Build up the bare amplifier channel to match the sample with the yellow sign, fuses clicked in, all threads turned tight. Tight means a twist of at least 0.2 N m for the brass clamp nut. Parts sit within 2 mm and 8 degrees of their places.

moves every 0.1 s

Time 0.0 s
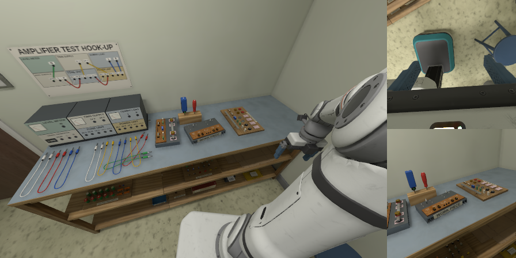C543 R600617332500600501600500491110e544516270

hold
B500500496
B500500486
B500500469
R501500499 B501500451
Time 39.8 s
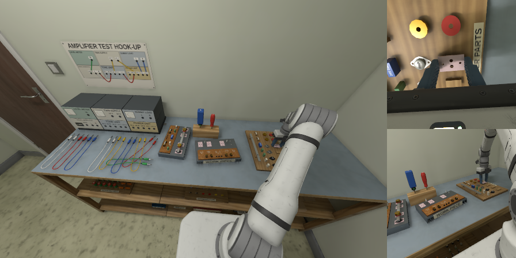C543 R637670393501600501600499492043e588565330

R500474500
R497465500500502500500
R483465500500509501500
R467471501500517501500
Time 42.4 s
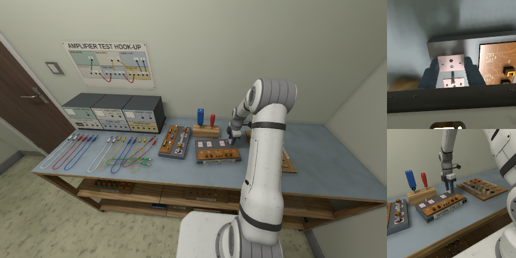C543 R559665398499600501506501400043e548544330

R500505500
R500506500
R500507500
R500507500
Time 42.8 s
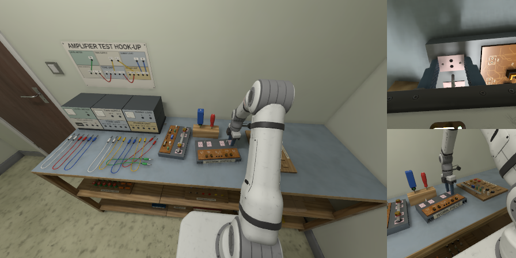C543 R559668398499600501506501400043e548545332

hold
hold
R500501500
hold
R500501500500500500510
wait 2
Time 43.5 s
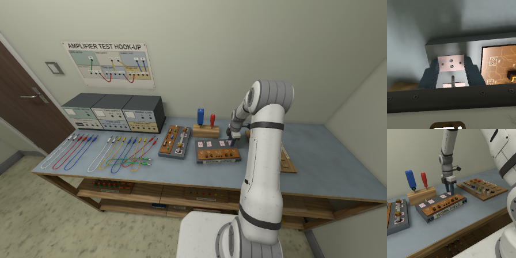C543 R559669398500600501506501400045e548546332

hold
R500501499
hold
hold
R500494499
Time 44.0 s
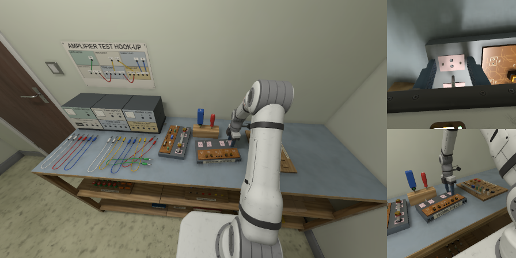C543 R559669398500600501506501400053e548546332

R500486499
R501475500
R503469499500498500479
R515471490500491501500
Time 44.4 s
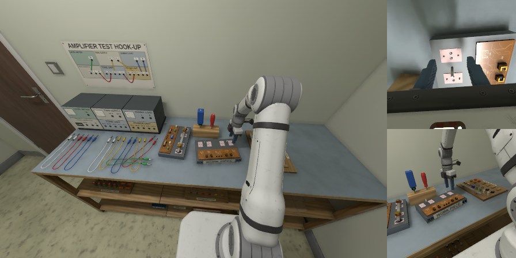C543 R561658398499600501509501400048e548541327

R528478481500483501500
R537488475500478500500
R541496472499476500500
R542500471499475500500
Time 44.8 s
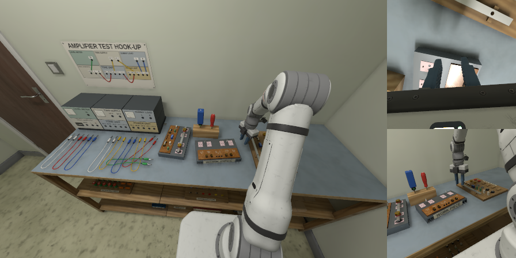C543 R577654386499600500541501409032e554536319

R543500471500474500500
R542500471500474499500
R542500471500475499500
R542500471500475500500
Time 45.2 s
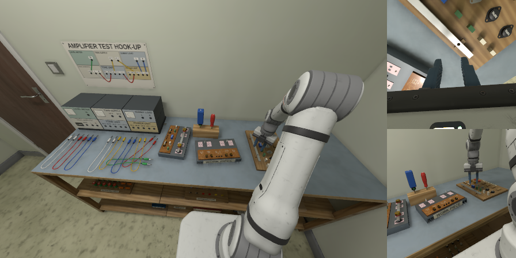C543 R593654375499600500569501428032e562534313

R542500472500474500500
R542500472500474499500
R541502472500475499500
R536512475500478500500
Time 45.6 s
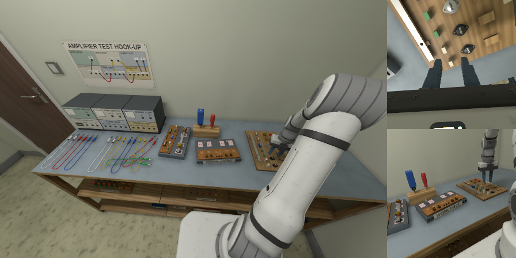C543 R614655362499600501593501463032e570534307

R529523480499483500500
R517525489499490499500
R506520496500496499500
R500512499
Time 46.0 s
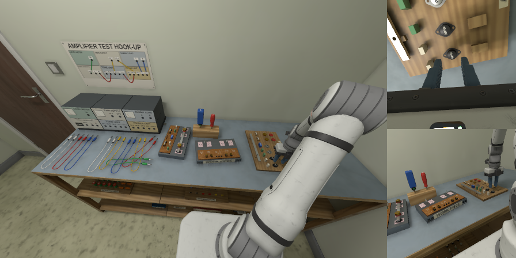C543 R620664357500600500597500476032e578538309

R499506500
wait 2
R500500500
hold
R500501500
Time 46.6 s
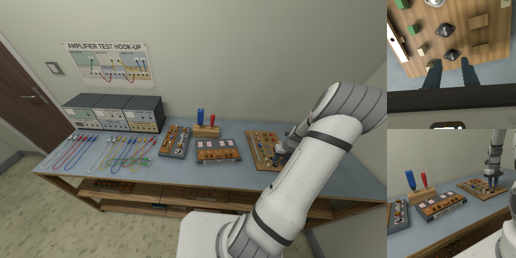C543 R620665357500600500597500475032e578539310

R500504500
R501509500
R501513500
R501513500501500499500
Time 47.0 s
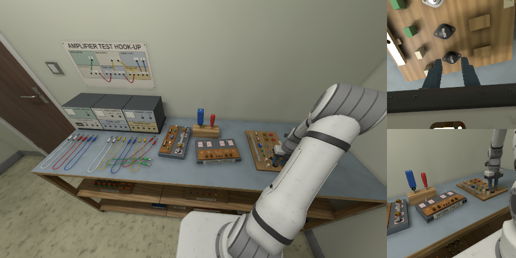C543 R620669357500600500597500475032e580541311

R500510499
R500507499
R500504500
hold
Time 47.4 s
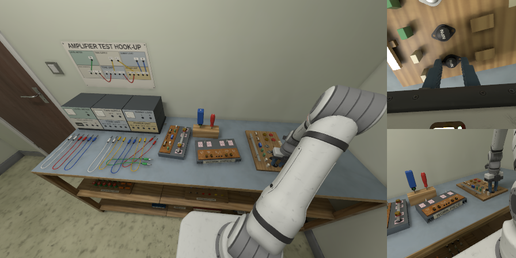C543 R620672357501600501597500475032e581542312

hold
R500500500500500500478
hold
hold
R500499500
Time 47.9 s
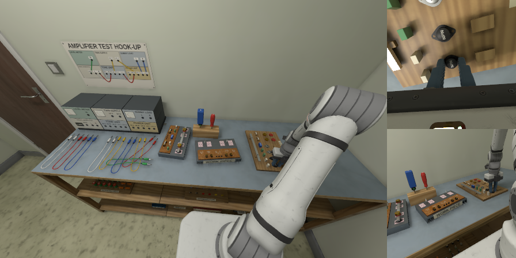C543 R620672357501600501597500475020e581542312

hold
hold
hold
hold
R500494500
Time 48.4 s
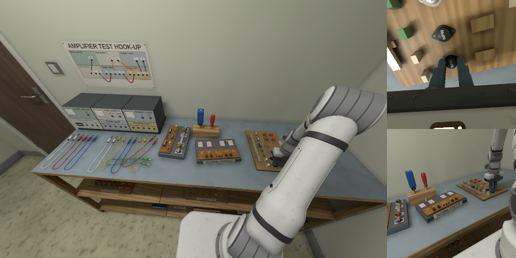C543 R620672357501600501597500475019e581542312

R500487500
R500477500
R498468500
R488464504500504500500
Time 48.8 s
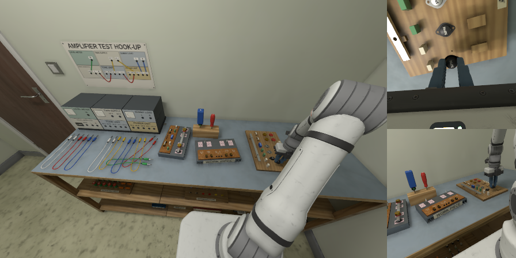C543 R619661358501600501597499475019e577537308

R476467508500509500500
R463480512499513500500
R455493515499516501500
R451499517500518501500
